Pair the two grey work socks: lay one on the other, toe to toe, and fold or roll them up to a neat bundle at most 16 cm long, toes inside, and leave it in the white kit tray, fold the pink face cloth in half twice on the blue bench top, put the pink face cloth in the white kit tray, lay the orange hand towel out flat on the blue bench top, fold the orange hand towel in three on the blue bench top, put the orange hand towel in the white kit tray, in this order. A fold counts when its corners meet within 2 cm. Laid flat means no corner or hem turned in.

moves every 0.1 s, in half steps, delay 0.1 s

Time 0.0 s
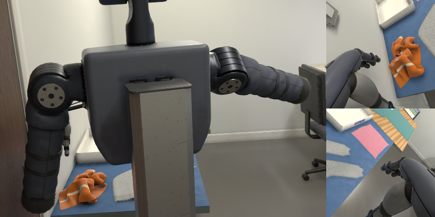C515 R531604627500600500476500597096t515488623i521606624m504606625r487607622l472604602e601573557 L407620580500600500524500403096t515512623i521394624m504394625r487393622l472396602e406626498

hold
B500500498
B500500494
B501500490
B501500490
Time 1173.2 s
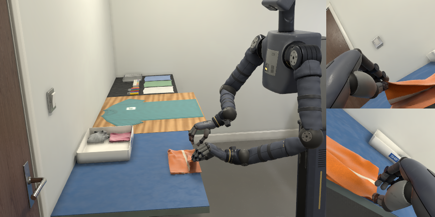C515 R532674719459591500409459498023t515528624i521566625m504566625r487566622l472567609e586629800 L526671662410544498544590502000t515462625i522451625m504452626r487453622l473451610e640639622

hold
hold
hold
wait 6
R504502500500500507500t500505500i500496500m500495500r500494500l500495500
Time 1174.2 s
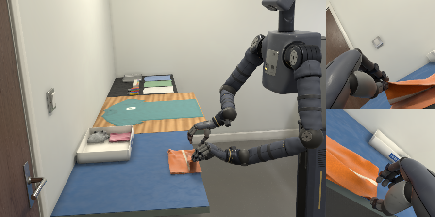C515 R532674719459591499409459498031t515524624i521570625m504570625r487570622l472572609e586629800 L526671662410544498544590502000t515462625i522451625m504452626r487453622l473451610e640639622

R509506501500500516500
R516510500499500525500t500505500i500496500
R518510501499500530500t500501500i500499500m500499500
R521512500499500534500t501506498i500497499m500498499
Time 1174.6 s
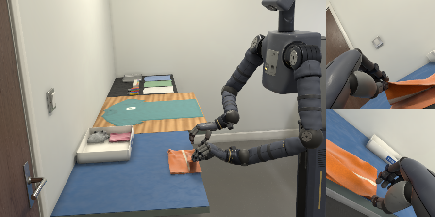C515 R534675719447585499415447498022t515529624i521566625m504565625r487565622l472568609e590632799 L526671662410544498544590502000t515462625i522451625m504452626r487453622l473451610e640639622

R521514500498500536500t500501500i500499500m500499500
R517514498498500536500t501506499i500497500m500498500e515514483
R513516501499500534500t501509498i500496499m500497499
R509520501500500535500t500498501i500500501m500501500
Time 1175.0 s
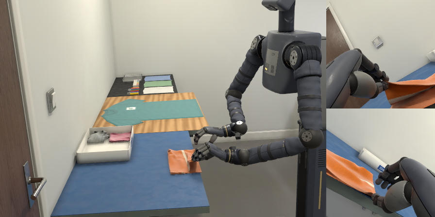C515 R537677719426567498433426499016t515533623i521564625m504563625r487565622l472567609e594635795 L526671662410544498544590502000t515462625i522451625m504452626r487453622l473451610e640639622

R507524500500500535500
R505522499499500534500i500502501
R504520500500500532500
R504518500499500525500
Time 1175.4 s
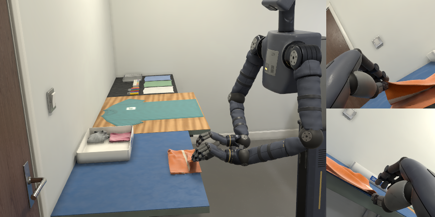C515 R538681719411546498454411499019t515530624i521564626m504564625r487565622l472567609e597639787 L526671662410544498544590502000t515462625i522451625m504452626r487453622l473451610e640639622

R503514499499500518500
R502506501500500512500
hold
hold
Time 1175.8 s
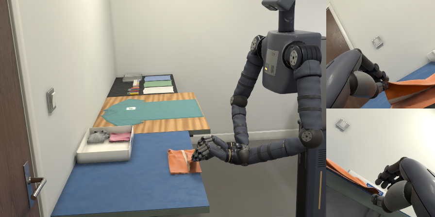C515 R538683719406534497466406499020t515530625i521564625m504564625r487565622l472567609e598640783 L526671662410544498544590502000t515462625i522451625m504452626r487453622l473451610e640639622

hold
hold
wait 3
L507508500500500504500
L516518500498500511500
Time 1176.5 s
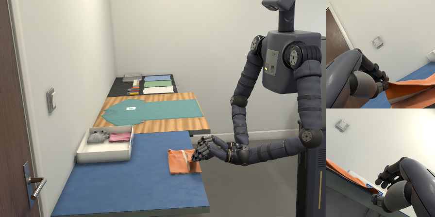C515 R538683719406534498466406499020t515530625i521564625m504564625r487565622l472567609e598640783 L526671662410543498543590502000t515462625i522451625m504452626r487453622l473451610e640639622

L521520500497500512500
L521520500499500513500
L517522498500500512500
L514524499498500511500
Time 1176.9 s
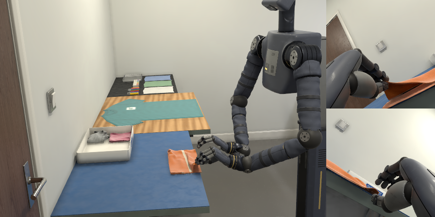C515 R538683719406534498466406499020t515530625i521564625m504564625r487565622l472567609e598640783 L531676662406534498534594501000t515462625i522451625m504452626r487453622l473451610e639640625

L512524500499500509500
L512522500499500509500
L507514500
hold
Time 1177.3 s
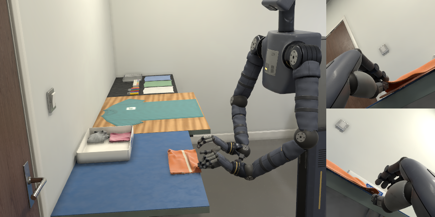C515 R538683719406534498466406499020t515530625i521564625m504564625r487565622l472567609e598640783 L533680662404528498528596500000t515462625i522451625m504452626r487453622l473451610e637641628

hold
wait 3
L497500498
L492500498502500501500
L489500498
